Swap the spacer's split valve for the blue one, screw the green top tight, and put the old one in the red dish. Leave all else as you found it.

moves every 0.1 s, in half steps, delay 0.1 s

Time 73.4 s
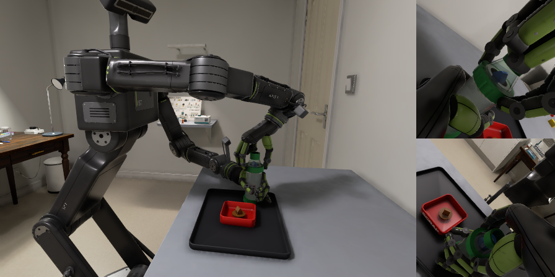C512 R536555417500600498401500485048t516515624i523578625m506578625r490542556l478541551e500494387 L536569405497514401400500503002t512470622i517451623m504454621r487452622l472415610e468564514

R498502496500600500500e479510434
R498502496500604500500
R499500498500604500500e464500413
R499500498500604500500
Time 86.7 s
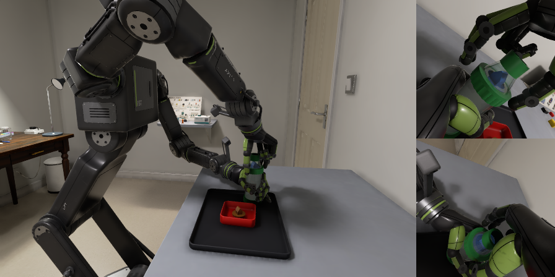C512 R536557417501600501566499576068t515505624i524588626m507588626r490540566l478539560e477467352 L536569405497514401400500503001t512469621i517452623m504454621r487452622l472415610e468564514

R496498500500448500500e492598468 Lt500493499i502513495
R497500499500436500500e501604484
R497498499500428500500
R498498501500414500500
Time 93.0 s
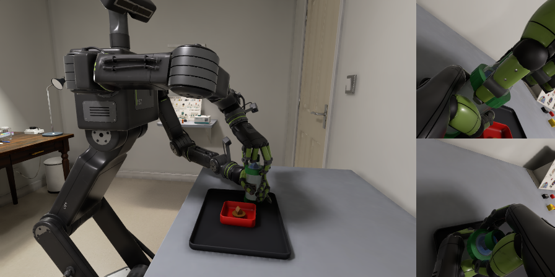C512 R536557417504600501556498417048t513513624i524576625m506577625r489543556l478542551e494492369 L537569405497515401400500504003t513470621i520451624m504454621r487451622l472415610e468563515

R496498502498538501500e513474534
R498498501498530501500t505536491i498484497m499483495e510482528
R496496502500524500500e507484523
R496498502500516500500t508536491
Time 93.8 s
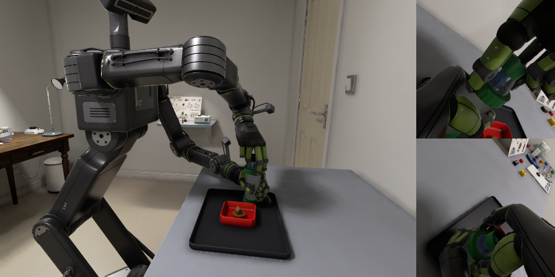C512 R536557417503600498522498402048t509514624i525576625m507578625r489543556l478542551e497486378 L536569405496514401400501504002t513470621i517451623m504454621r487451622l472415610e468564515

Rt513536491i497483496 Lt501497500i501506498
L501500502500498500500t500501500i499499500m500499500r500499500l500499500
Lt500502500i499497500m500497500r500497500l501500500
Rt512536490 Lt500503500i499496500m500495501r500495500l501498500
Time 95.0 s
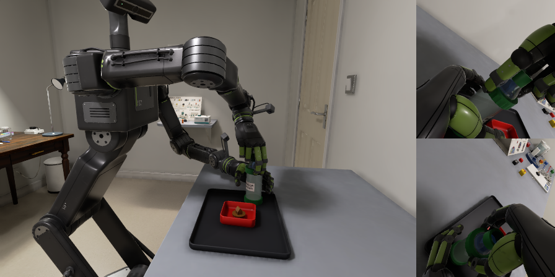C512 R536557417503600499521498402048t520514624i523577625m506576625r489543556l478542551e497486378 L536567417497514401400500503077t515501624i520408625m504411626r487409622l472396602e467563526

Rt499536490 L503458580t500499500l500506503
L505452579l500505502
L504454568
L503462555500500500500
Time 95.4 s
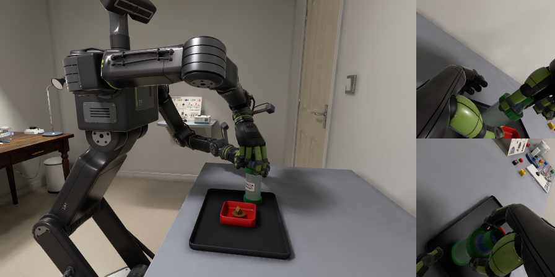C512 R536557417503600498521498402048t517514624i523577625m506577625r489543556l478542551e497486378 L537558437497514401400500503074t515498625i521408626m504409626r488408622l473407608e468555547

Rt500535491 L500476531
Ll499497499
L499498498
hold
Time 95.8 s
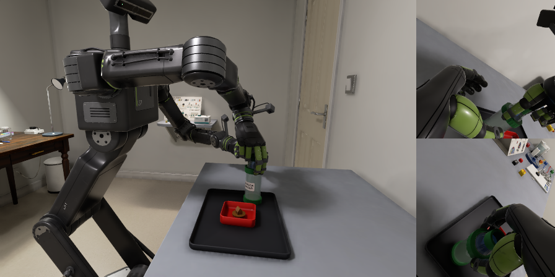C512 R536557417503600498521498402048t515514624i524577625m506577625r489543556l478542551e497486378 L537554443497514401400500503074t515498625i521408626m504409626r488408622l474410609e468552552

hold
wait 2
L496500497
hold
hold
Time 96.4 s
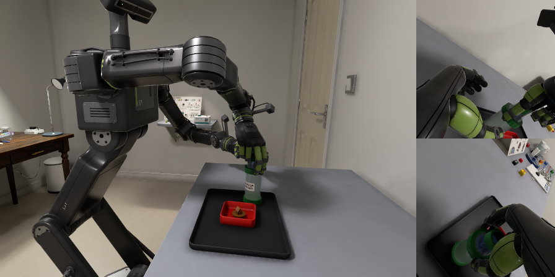C512 R536557417503600498521498402048t514514624i524577625m506577625r489543556l478542551e497486378 L537554442497514401400500503074t515498625i521408626m504409626r488408622l473408608e469553551

hold
R497480499e499480503
R497460495500498500500e495456498
R489446474499492498500e483440475
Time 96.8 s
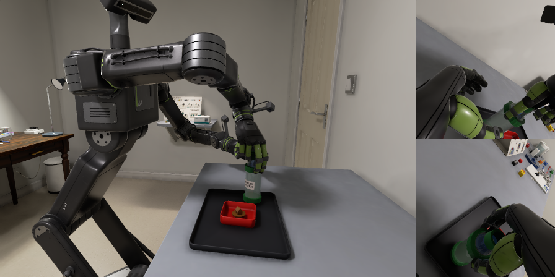C512 R536553417503600498522498402048t514514624i524577625m506577625r489543556l478542551e497481378 L537555442497514401400500503074t515498625i521408626m504409626r488408622l473408608e469553551

R481442449500484500500e470446446
R477448429502478499500e455458422
R474456414502476499500e442468410
R471466409500474500500e432476407
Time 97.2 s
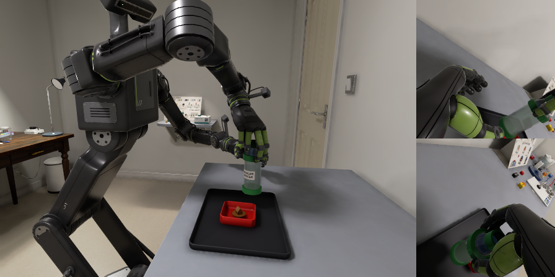C512 R532543405504600499534498406048t514514624i524577625m506577625r489543556l478542551e491473368 L537555442497514401400500503074t515498625i521408626m504409626r488408622l473408608e469553551

R470472407500470500500e422486405
R468486408500470500500e413504405
R468500408499472498500e407520411
R471526414499474498500
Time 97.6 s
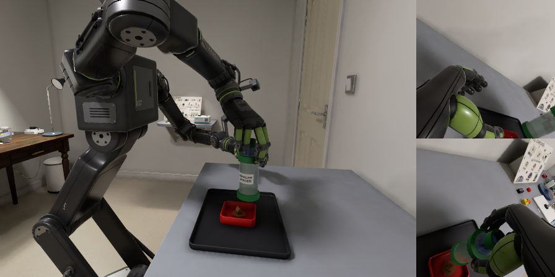C512 R526539385504600500553498416048t514514624i524577625m506577625r489543556l478542551e473470347 L537555442497514401400500503074t515498625i521408626m504409626r488408622l473408608e469553551

R476546427500476500500
R484564452498478501500
R491568478498484501500
R497554495500492500500
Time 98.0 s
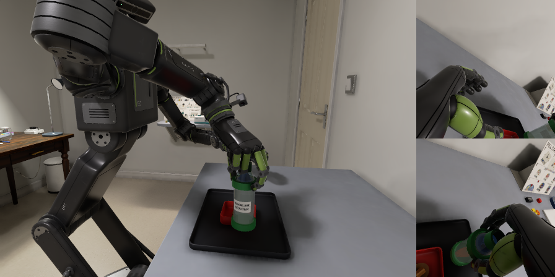C512 R521553371503600501569498427048t514514624i524577625m506577625r489543556l478542551e456480333 L537554442497514401400500503074t515498625i521408626m504409626r488408622l473408608e469553551

R500532500
R499514503499500498500
R496502502
hold
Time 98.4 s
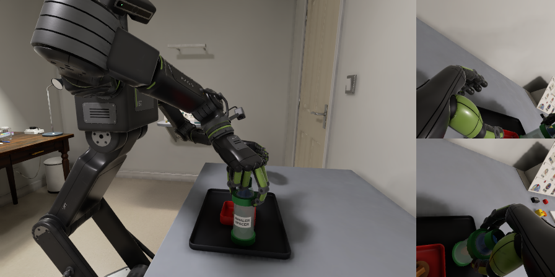C512 R522557371504600501570498428048t514514624i524577625m506577625r489543556l478542551e457482333 L537554442497514401400500503074t515498625i521408626m504409626r488408622l473408608e469553551

hold
Rt502527495i499487498m500487497
Rt501509499i500496499m500495499
Rt500499500i500501500m500501500
R496496502t500497500i500503500m500503500
R496472502t500496500i499505500m500505500e496484500
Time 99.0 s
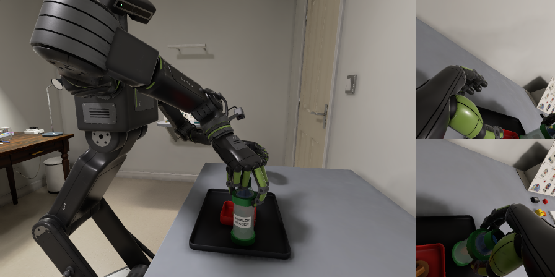C512 R521557371504600501569498428053t514511624i524579625m506580625r489543556l478542551e457482333 L537554442497514401400500503074t515498625i521408626m504409626r488408622l473408608e469553551

R498442501t501491500i499511500m500511500r500500503l500498504e487472497
R498416501t501494500i500509500m500508500r500499504l500499503e479468495
R493406504t501497500i500504500m500503500r501498507l501498506e478468496
R476408510t500501500r500499504l501500503e471470492
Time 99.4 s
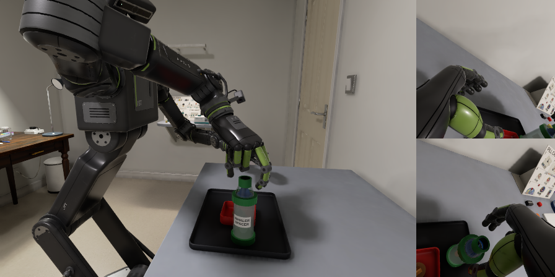C512 R521544371504600501569498428069t515504624i523588625m506589625r490542559l478540554e454478332 L537554442497514401400500503074t515498625i521408626m504409626r488408622l473408608e469553551

R456418516i500499500r500501503l500500503e469476493
R445442520r500500502l500500502e471484492
R447462519t500501500r500500502
R468480512
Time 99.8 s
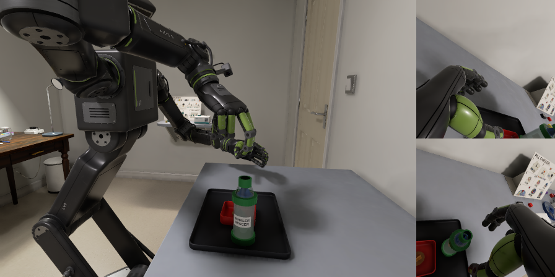C512 R512529374504600500569497428067t515506624i523588625m506588625r490541564l478540558e447473331 L537554442497514401400500503074t515498625i521408626m504409626r488408622l473408608e469553551

R488494504r500499501l501500501
Rr500499501
hold
Rr500500501
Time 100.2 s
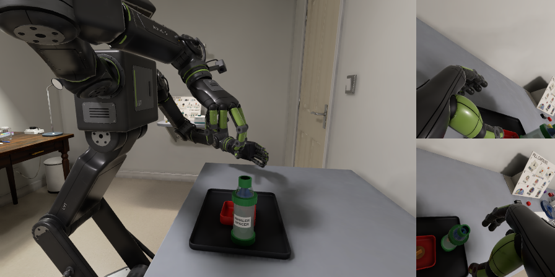C512 R509528375504600500569498428067t515506624i523588625m506588625r490540565l479540559e446472330 L537555442497514401400500503074t515498625i521408626m504409626r488408622l473408608e469552551

hold
R497496504
hold
hold
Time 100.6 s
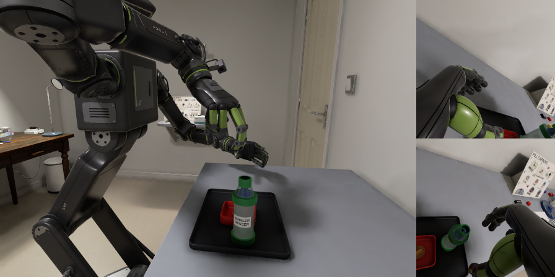C512 R509527375504600500569498428067t515506624i523588625m506588625r490540566l479540559e446472330 L537554442497514401400500503074t515498625i521408626m504409626r488408622l473408608e469553551

hold
hold
hold
hold
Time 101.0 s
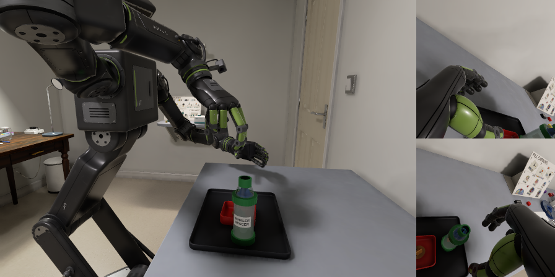C512 R509527375504600500569498428067t515506624i523588625m506588625r490540566l479540559e446472330 L537555442497514401400500503074t515498625i521408626m504409626r488408622l473408608e469553551

done
